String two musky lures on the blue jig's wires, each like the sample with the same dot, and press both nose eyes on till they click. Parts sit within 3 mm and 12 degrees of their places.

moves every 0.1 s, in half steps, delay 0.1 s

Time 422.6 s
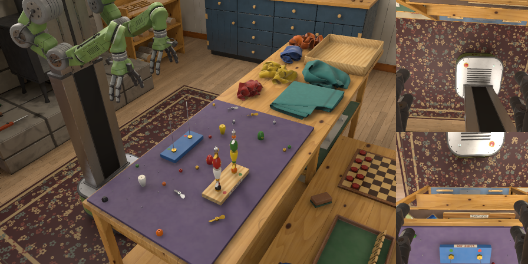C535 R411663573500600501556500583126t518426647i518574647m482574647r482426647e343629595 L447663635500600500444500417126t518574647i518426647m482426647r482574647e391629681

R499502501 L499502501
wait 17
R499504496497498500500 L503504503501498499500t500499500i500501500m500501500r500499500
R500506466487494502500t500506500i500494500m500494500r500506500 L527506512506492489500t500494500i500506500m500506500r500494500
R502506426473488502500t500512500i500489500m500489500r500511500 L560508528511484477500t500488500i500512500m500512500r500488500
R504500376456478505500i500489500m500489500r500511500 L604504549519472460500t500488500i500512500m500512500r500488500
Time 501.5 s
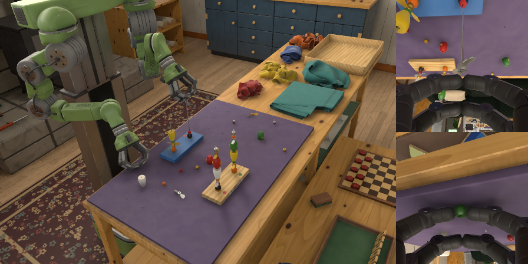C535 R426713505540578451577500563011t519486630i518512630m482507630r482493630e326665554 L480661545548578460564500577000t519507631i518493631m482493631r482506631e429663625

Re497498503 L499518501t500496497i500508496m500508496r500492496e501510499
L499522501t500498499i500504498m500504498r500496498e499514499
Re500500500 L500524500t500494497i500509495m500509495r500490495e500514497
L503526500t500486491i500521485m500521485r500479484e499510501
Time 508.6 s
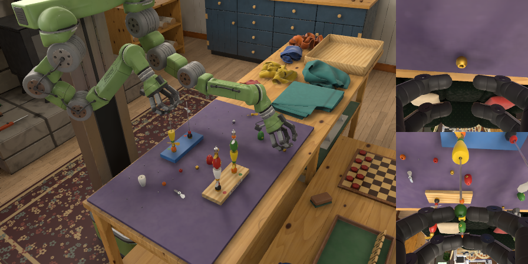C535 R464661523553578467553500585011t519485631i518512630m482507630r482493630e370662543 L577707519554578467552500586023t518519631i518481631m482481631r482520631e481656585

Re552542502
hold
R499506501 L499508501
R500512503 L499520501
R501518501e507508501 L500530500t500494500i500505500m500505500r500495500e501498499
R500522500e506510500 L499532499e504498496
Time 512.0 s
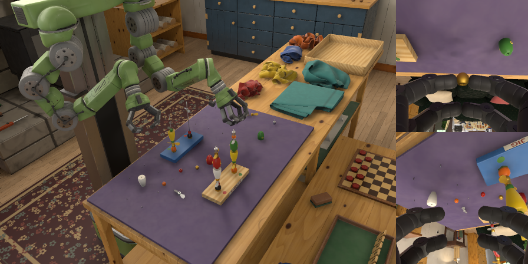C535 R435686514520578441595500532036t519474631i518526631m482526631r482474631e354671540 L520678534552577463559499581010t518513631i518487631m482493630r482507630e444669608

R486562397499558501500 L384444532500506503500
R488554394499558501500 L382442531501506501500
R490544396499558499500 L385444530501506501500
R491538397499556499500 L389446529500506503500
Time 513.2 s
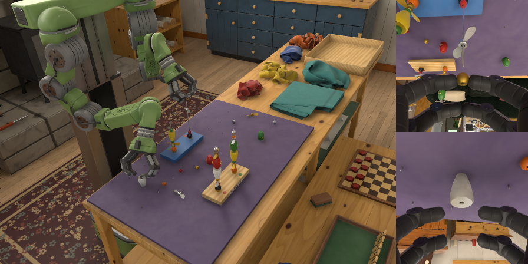C535 R430702477477578442593500464036t519474631i518526631m482526631r482474631e376674542 L479661544548578460564500577010t518513631i518487631m482493630r482507630e430665624

L499502501
hold
hold
R500502500 L499504501
hold
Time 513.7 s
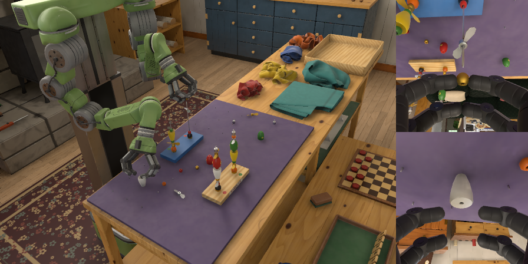C535 R431702477477578442593500464036t519474631i518526631m482526631r482474631e376674542 L479661544548578460564500576010t518513631i518487631m482493630r482507630e430665624

hold
hold
R499514501 L499508501
R497526503t500504500i500497500m500497500r500503500 L497514503
R500532503t500507500i500495500m500495500r500505500 L497518503
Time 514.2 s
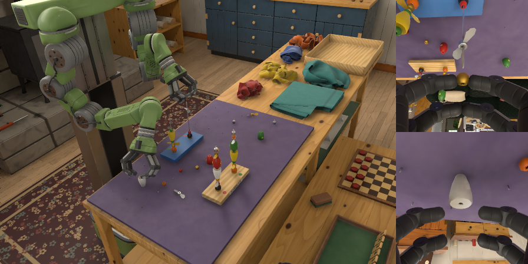C535 R430704477477578442593500464035t519474631i518526631m482526631r482474631e375675542 L479662545548578460564500576010t518513631i518487631m482493630r482507630e430665624

R500530503t500506500i500495500m500495500 L499522501
R499520501i500495500m500495500r500505500 L499526501
Ri500495500m500495500r500505500 L500530503
Rt500501500i500495500m500495500r500505500 L499532501t500499500i500501500
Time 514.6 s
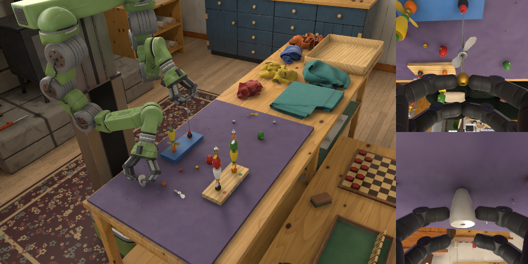C535 R431708477477578442593500464025t519480631i518521631m482520631r482479631e375676542 L479666545548578460564500576010t518513631i518487631m482493630r482507630e429667627

Rt500498499i500498499m500499499r500501499 L499532501t500501500i500499500m500499500r500501500
Rm500500499 L499520501t500502500m500498500r500502500
Rt500502499i500497499m500498499r500502499 L499508501t500502500i500498500m500497500r500503500
Rr500502500 Lt500503500i500497500m500497500r500503500
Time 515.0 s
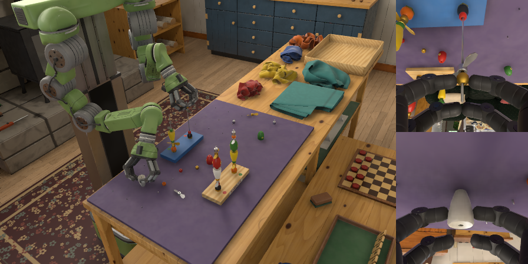C535 R431708477477578442593500464025t519478630i518519630m482518630r482482630e375676542 L479671545548578460564500576013t518515631i518486631m482491630r482509630e428669629

Lt500505500i500494500m500493500r500508500
Lm500490500r500510500
Ri500497499
hold
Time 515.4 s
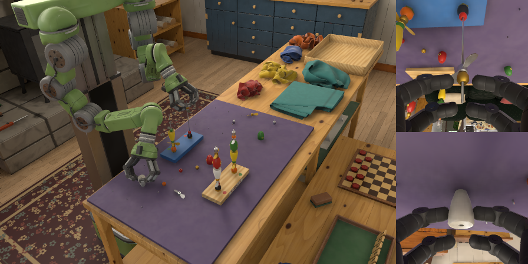C535 R431708477477578442593500464023t519480631i518519631m482515629r482484630e375676542 L479671545548578460564500576022t518520631i518481631m482484630r482516630e428669629

R500500500 L497500503
R500488500 L489488509t500505500i500494500m500494500r500506500
R499474501 L482472516t500506500i500493500m500493500r500507500
R503462506500496500500 L480456522
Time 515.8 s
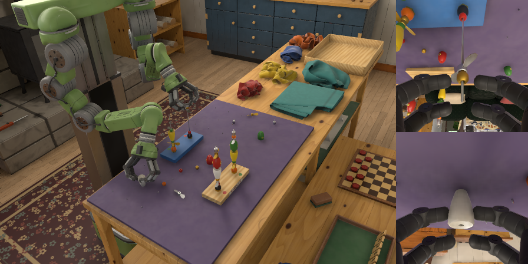C535 R431706477477578442593500464023t519480631i518519631m482515629r482484630e375675542 L478669546548578460564500576028t518522631i518478631m482479630r482521630e428668629

R510454509499490501500 L485450522
R522440520500480500500 L516460509500504500500
R532424530500470500500 L552478493500510500500
R543408539500462500500 L587502482500512500500e522502447
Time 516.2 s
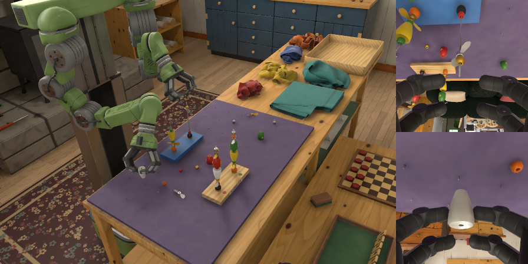C535 R435692481486578439597500477023t519480631i518519631m482515629r482484630e376672542 L481660548547578458567500574037t518526631i518473631m482474630r482526630e429664626

R546398548500456500500 L608522477500514500500e533510443
R546394559500452500500 L614548479499514499500e538516456
R543396566500448500500e513460504 L611568485499514499500e537524469
R544402576500446500500e513454504 L607580492499512499500
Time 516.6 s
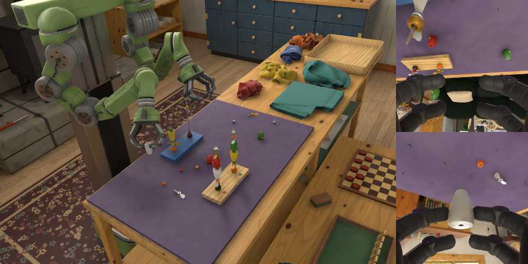C535 R444673491504578437600500507023t519480631i518519631m482515629r482484630e378667542 L501666544542578454573500568037t518526631i518473631m482474630r482526630e436668617

R546410583500448500500e524456503 L606580494499512499500
R555428594500450500500e534464507 L606582497499512499500
R564448602501452501500e540470512 L607580495500510497500
R571470609501456501500e545476516 L609578497500508497500e535506486
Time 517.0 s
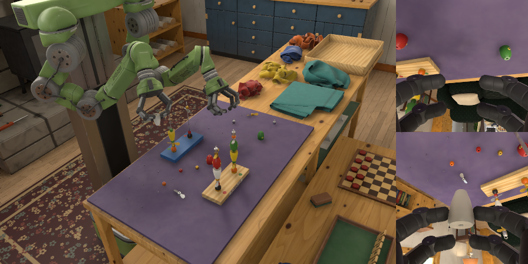C535 R456655510527577443590500543023t519480631i518519631m482515629r482484630e384660544 L523682542538578450579501561037t518526631i518473631m482474630r482526630e446672612

R574488611501460499500e527484512 L609576497499506499500e563500479
R571500612501462499500 L605572498499506499500
R568504606500464500500 L595564497
R556504587500470500500 L574548500500502497500
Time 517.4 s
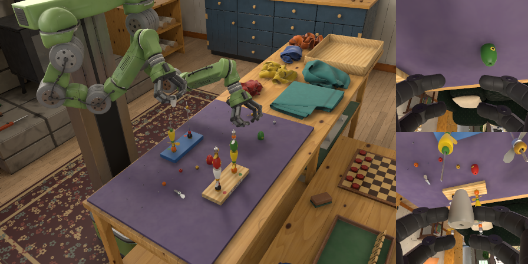C535 R471652533542578453575501567023t519480631i518519631m482515629r482484630e391657549 L546697541535578448582501557037t518526631i518473631m482474630r482526630e460672608

R540510563501476499500 L548534501501502499500
R522518539 L523518499
R508522518
R500518506503498500500 L496502499
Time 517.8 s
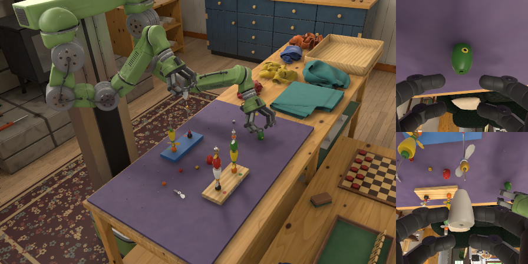C535 R480654545548578458565501576023t519480631i518519631m482515629r482484630e394658551 L555703541534578448583500555037t518526631i518473631m482474630r482526630e465671606

hold
R499504499
hold
hold
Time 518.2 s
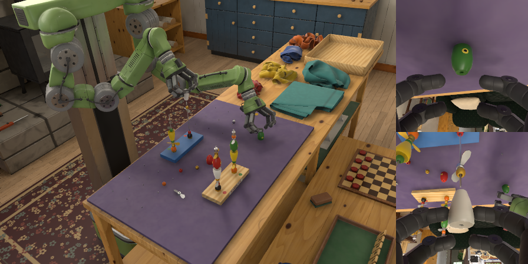C535 R480656545548578460565500576023t519480631i518519631m482515629r482484630e394658551 L555703541535578448583500556037t518526631i518473631m482474630r482526630e464671606

hold
hold
R496500499 L497498497
hold
R496502499 L499500499
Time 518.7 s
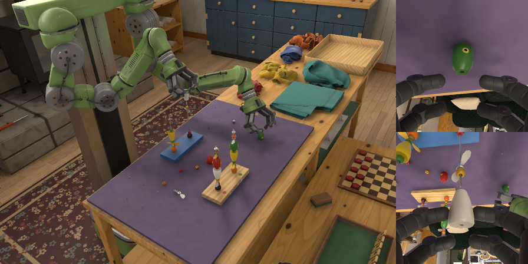C535 R480656545548578460564500576023t519480631i518519631m482515629r482484630e394658551 L555703541535578448583500556037t518526631i518473631m482474630r482526630e465671606

hold
hold
R497508500 L497512500
R497516500 L497522500
R497522500 L497530500
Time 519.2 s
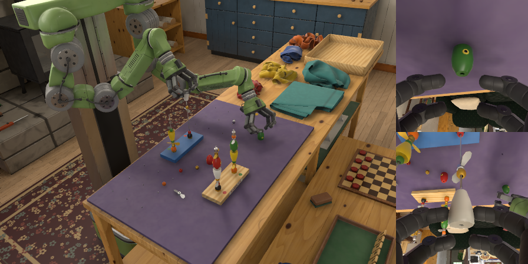C535 R480657545548578460564500576023t519480631i518519631m482515629r482484630e393659551 L555705541535578448583500556037t518526631i518473631m482474630r482526630e464672606

R497524500t500501500 L497534500t500495500i500503500m500503500r500497500
R497528500t500501500i500499500 L497532500t500493500i500505500m500505500r500495500
R497528500t500499500i500501500m500501500r500499500 L499526501i500505500
R497518500t500499500i500502500m500502500r500498500 L499516501i500505500m500505500r500495500
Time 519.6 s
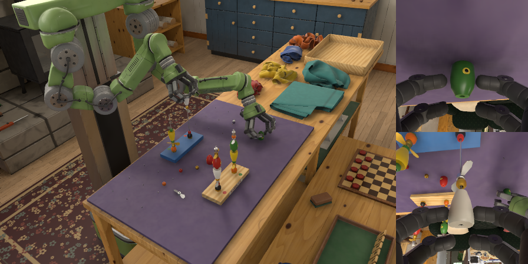C535 R480663545548578460565500576024t519480631i518519631m482515629r482484630e391662550 L555712541535578448583500556027t518520631i518477631m482478630r482523630e464673607

R497508500t500498500i500502500m500503500r500497500 Li500505500m500505500r500495500
Rt500497500i500503500m500503500r500497500 L499500499t500499500i500505500m500505500r500495500
Rt500494499i500505499m500507500r500493500 Lt500502499i500502499m500501500r500499500
Rt500496500i500505500m500508501r500493501 Lm500500499r500500499
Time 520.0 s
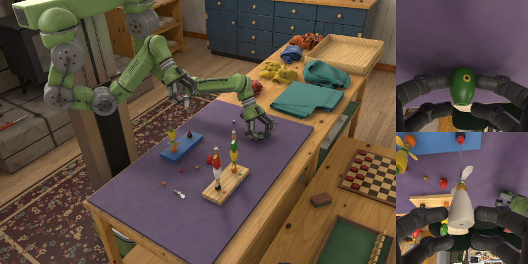C535 R479663545548578460564500576033t519475631i518523631m482521630r482479630e391662550 L555712541535578448583500556024t518521631i518481631m482482630r482518630e464673607

Lt500499498i500503498m500502499r500498499
Ri500502500 Lt500497499i500503499
Rr500498500 Lm500502500r500498500
Lt500498500
hold
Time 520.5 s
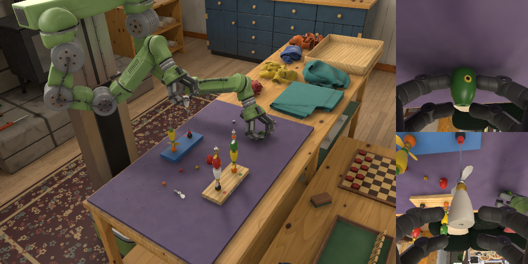C535 R480663545548578460564500576036t519474631i518526631m482525630r482475631e391662550 L555712541535578448583500556023t518520630i518481631m482484630r482516630e464673607

R497500500
R499490499
R499478499t500504500i500497500m500497500r500503500
R497472497t500510500i500491500m500492500r500508500
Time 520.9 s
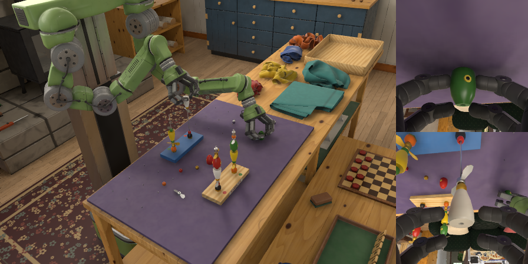C535 R480661545548578460564500576036t519474631i518526631m482525630r482474631e392661550 L555712541535578448583500556023t518520630i518481631m482484630r482516630e464673607

R496476499t500513500i500488500m500488500r500512500
R497484500i500488499m500488500r500512500
Rt500507499i500494499m500495500r500505500
Ri500495500m500495500r500505500
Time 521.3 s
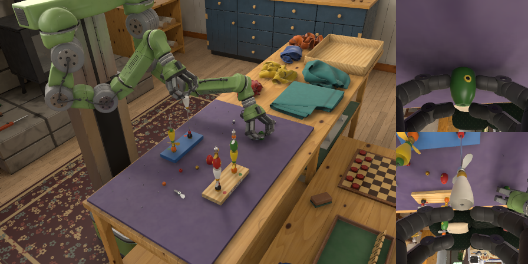C535 R479657545548578460564500576012t519486631i518514631m482514631r482485631e393659551 L555712541535578448583500556023t518520630i518481631m482484630r482516630e464673607

Rt500500497i500491496m500491496r500509496
Rt500497500i500498500m500498500r500502500
Rt500499500i500498499m500498499r500502499
R497510500t500509496i500489493m500489493r500511493
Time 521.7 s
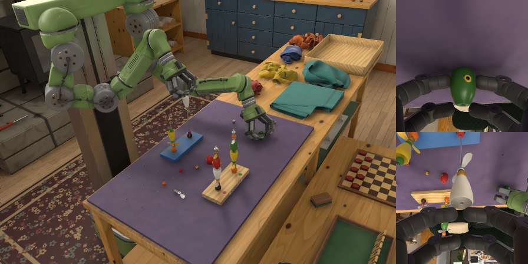C535 R480657545548578460564500576006t519487629i518509629m482509629r482491629e393659551 L555712541535578448583500556023t518520630i518481631m482484630r482516630e464673607

R497516500t500501501i500502501m500502501r500499501
R497520500t500503499i500496499m500496499r500504499
R497524500t500497503i500506504m500505503r500496503
R499538499i500506504
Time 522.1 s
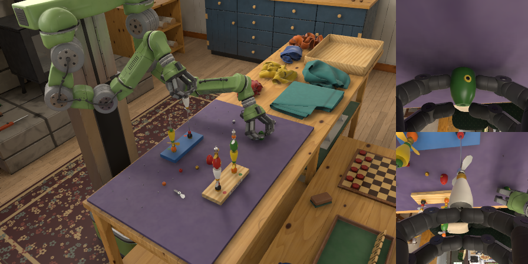C535 R479659545548578460565499576000t519492627i518505627m482507629r482493629e392660550 L555712541535578448583500556023t518520630i518481631m482484630r482516630e464673607

R499550499t500497505i500507505
R500562497t500496505i500508506
R500568497t499495506i500508506
R499570499i500508506
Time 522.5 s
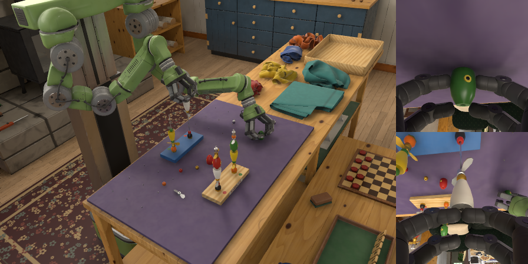C535 R479667545548578460565499576001t518492628i518508628m482511630r482490630e389664549 L555712541535578448583500556023t518520630i518481631m482484630r482516630e464673607

R500570497t500494506i500508506
R499568499
R499564499t500495504
R497546500t500501498i500498498
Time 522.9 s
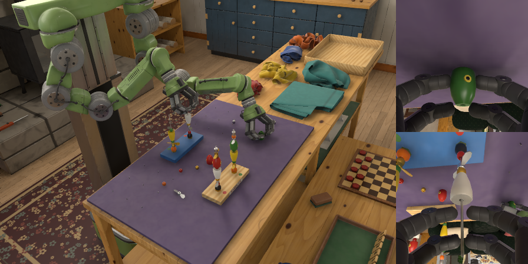C535 R480679545548578460565500576012t518487634i518515633m482511630r482490630e385668548 L555712541535578448583500556023t518520630i518481631m482484630r482516630e464673607

R494548500t500502498i500497498
R497546500t501503498i500496498
R499540499t501500500i500499500m500499500r500501500
R499528499t500502499i500496499m500495497r500505497
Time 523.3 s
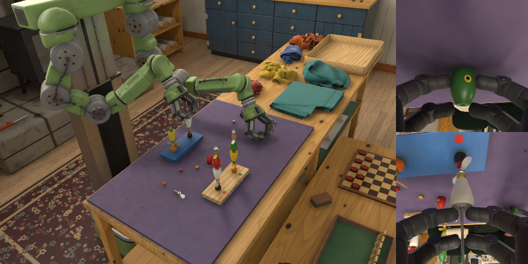C535 R480684545548578460565499576004t518491628i518510628m482511630r482490630e384670547 L555712541535578448583500556023t518520630i518481631m482484630r482516630e464673607

R497524497t500503500i500493498m500490495r500510495
R497514497t500505500i500491497m500488493r500512493
R497504497497500500500t500504500i500493498m500492495r500509495
R499494499t500501502i500497501m500497499r500503499
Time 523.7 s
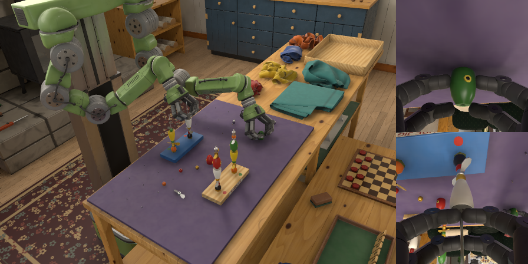C535 R479684545548578460564499576000t518493627i518508627m482506628r482494628e384670547 L555712541535578448583500556023t518520630i518481631m482484630r482516630e464674607

R500486497t500499502i500500502m500500501r500501501
R499486499t500498501i500501501r500500501
R496492499m500501501r500499501
Rt500501500m500499500r500501500
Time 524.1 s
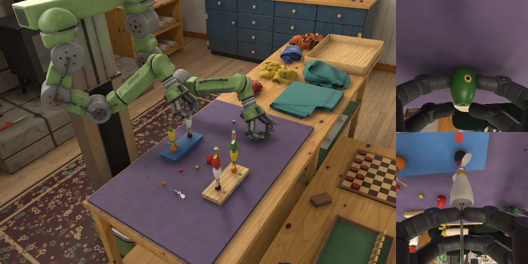C535 R480682545548578460565500576001t518491629i518509629m482507629r482494630e384669547 L555712541535578448583500556023t518520630i518481631m482484630r482516630e464674607

Rt500501501i500499500r500501500
R497500500t500496501i500503501m500505501r500495501
R490488507t500490501i500510502m500511501r500489501
R481472515t500486501i500517501m500515501r500484501
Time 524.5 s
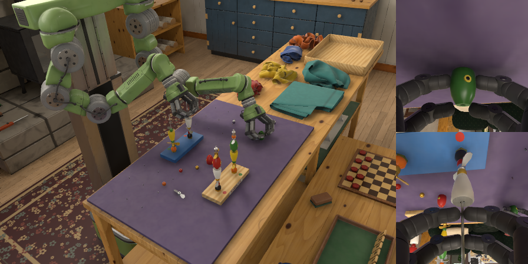C535 R478680546548578459565500576013t518486630i518514631m482513630r482487631e384669548 L555712541535578448583500556023t518520630i518481631m482484630r482516630e464673607

R470456518i500513500
R463446517i500506500r500492500 L497498500
R462442506 L497482500
R463444490 L492464500
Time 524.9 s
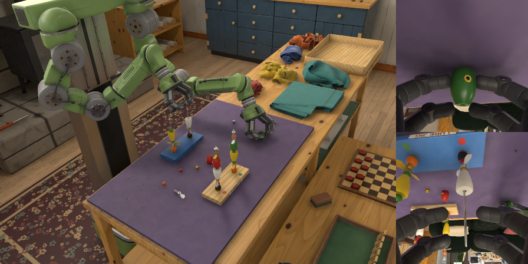C535 R472670548548578459564500577030t518477631i518523631m482522631r482477631e383665548 L555711541535578448583500556023t518520630i518481631m482484630r482516630e464673607

R460442464 L470450497500496500500
R459442438e493486490 L446444494500490500500
R464458412 L420434492500486500500
R471482395500498500500 L405428491500486500500
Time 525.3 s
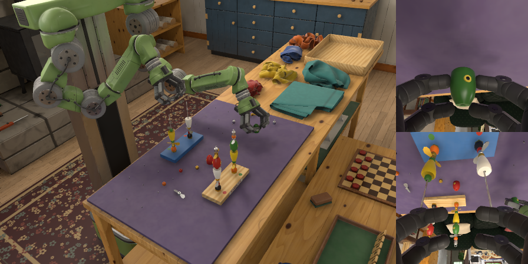C535 R464658534548578460564499577030t518477631i518523631m482523631r482477631e380663545 L542697540539578450579500562023t518520630i518481631m482484630r482516630e456673608

R479500383 L395428490500486500500
R485510378499498501500 L390434486500486500500
R487514375499498501500 L387440484500488500500
R489516376 L386444482501488501500
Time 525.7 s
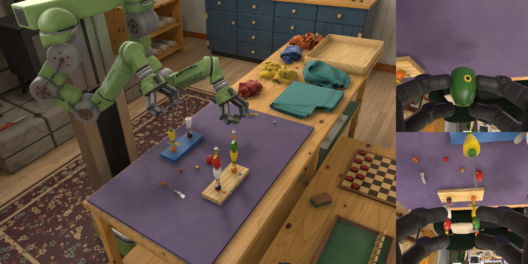C535 R461659508549578462562499578030t518477631i518523631m482523631r482477631e377666542 L520683537544577455572499569023t518520630i518481631m482484630r482516630e443672612

R488516377499498499500e519512482 L385446484500490503500
R486516376499496499500e523510475 L383446482499490501500
R480520376e523508469 L383448482501490501500
R475524379497498500500e521508462 L383448480501488501500
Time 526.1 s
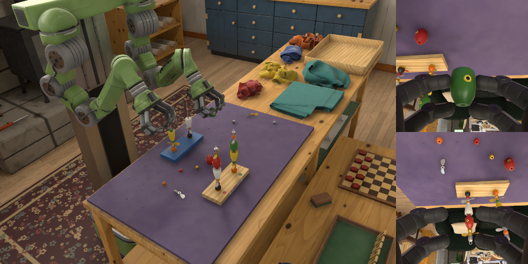C535 R458663482550578463560499580030t518477631i518523631m482523631r482477631e380669538 L496671534548577458566499575023t518520630i518481631m482484630r482516630e435669615

R467530383497498500500e517508461 L384450475501486501500
R460532384499498499500e508506461 L385452468499486501500e494478486
R453538389 L391456462499486501500
R446544393 L401462460501486501500e489470441
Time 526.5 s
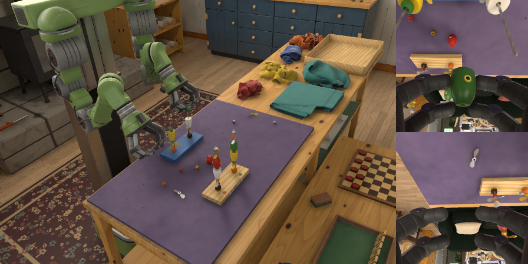C535 R450668461551578463559499581030t518477631i518523631m482523631r482477631e382671530 L476662528551577462559500581023t518520630i518481631m482484630r482516630e432663611

R442544403 L424474468501488501500e488474445
R444544416499500501500 L448488477500492500500
R458534440 L471506487499496501500
R471524463 L486518498
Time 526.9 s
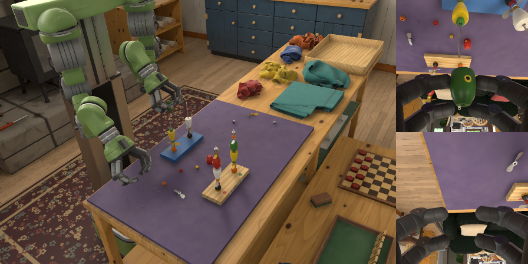C535 R438677442551578464559500581030t518477631i518523631m482523631r482477631e381673524 L463659522554577466553500585023t518520630i518481631m482484630r482516630e430660604

R487512485
R494504497 L500506503
hold
hold
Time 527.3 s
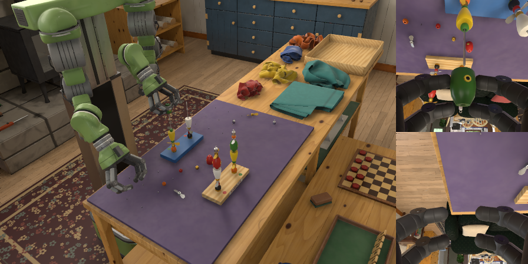C535 R437678441550578463559500581030t518477631i518523631m482523631r482477631e380673523 L463660523553577466553500585023t518520630i518481631m482484630r482516630e430661604

hold
hold
R502502504 L500502506
R503500506 L502504507
hold
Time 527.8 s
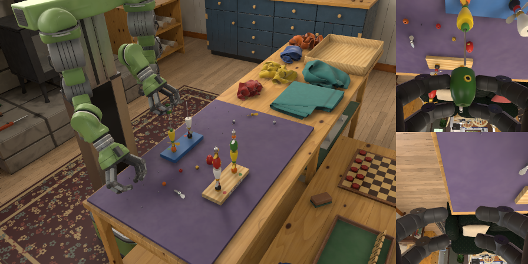C535 R437678441550578463559500581030t518477631i518523631m482523631r482477631e381673523 L463660523553578466553500585023t518520630i518481631m482484630r482516630e430661605

hold
hold
L499508501
L497514503
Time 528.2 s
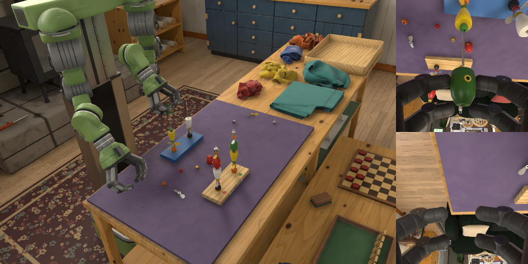C535 R438678441550578463559500581030t518477631i518523631m482523631r482477631e381673523 L464661523553578466553500585023t518520630i518481631m482484630r482516630e430661605

L499520504
L500522503
L500528503
R500502503 L500536503
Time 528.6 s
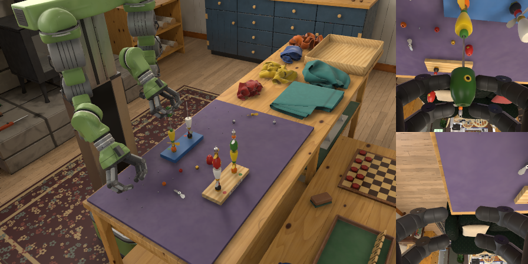C535 R438678441550578463559500581030t518477631i518523631m482523631r482477631e381673523 L463666523553577466553500585023t518520630i518481631m482484630r482516630e430664607

L499552501
L500564503t500499500
L500558503i500501500
L500542503t500501500i500499500m500499500r500501500
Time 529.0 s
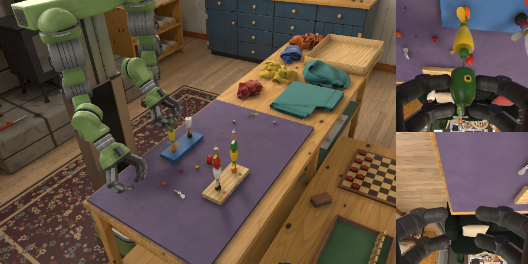C535 R438678441550578463559500581030t518477631i518523631m482523631r482477631e381673523 L463677523553578466553500585023t518520631i518481631m482484630r482516630e430668611

L499522501500500500500i500498500m500498500r500502500
Lt500502500i500498500m500497500r500503500
Lt500503500i500497500m500497500r500503500
Lt500506500i500494500m500493500r500507500
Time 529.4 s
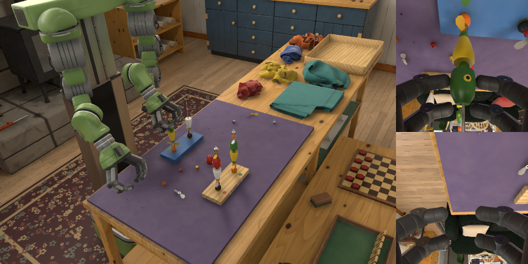C535 R438678441550578463559500581030t518477631i518523631m482523631r482477631e381673523 L463679523553578466553500585027t518522631i518479631m482482630r482519630e430669612

Lt500505500m500492501r500507501
Lt500503500r500506501
L500502503
Lr500502500
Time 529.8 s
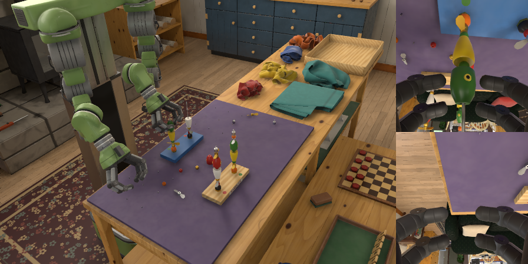C535 R438678441550578463559500581030t518477631i518523631m482523631r482477631e381673523 L463679523553578466553500585037t518527631i518474631m482474631r482526631e430669612

hold
L499500504
L490488507
L482474514
L475462518
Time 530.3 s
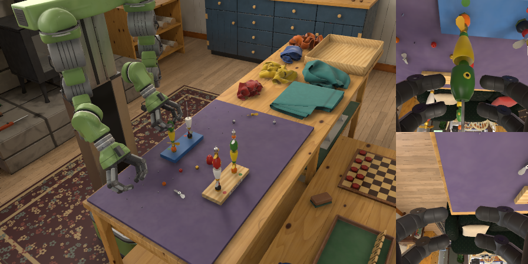C535 R438678441550578463559500581030t518477631i518523631m482523631r482477631e381673523 L462677524553578466553500585037t518527631i518474631m482474631r482526630e430668612

L475456518t500497500i500503500m500502500r500498500
L489456509500498500500t500494500i500505500m500505500r500495500
L510462495500496500500i500505500
L536472476500494500500t500496500i500505500m500505500r500495500
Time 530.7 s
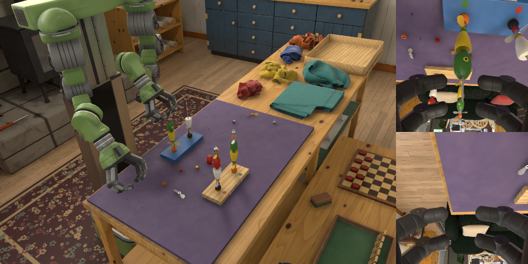C535 R438678441550578463559500581030t518477631i518523631m482523631r482477631e381673523 L460667525554578467552500585028t519522631i518478631m482478631r482522630e429664610

L558484458500492500500t500498500
L571506440500482500500t500498500
L573528426500474500500t500501499i500503499m500503499r500498499
L563554422500470500500t500501500i500501500m500501500r500499500
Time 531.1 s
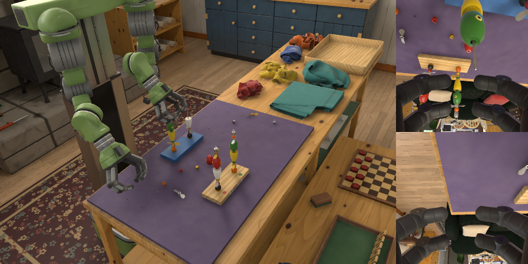C535 R438678441550578463559500581030t518477631i518523631m482523631r482477631e381673523 L473668513557578474542500591023t518520631i518481631m482480631r482520630e432661595

L549576426499470499500t500500499i500502499m500502499r500498499
L520598442497480497500t500499500i500499500m500499500r500500501
L490614461
L468620476
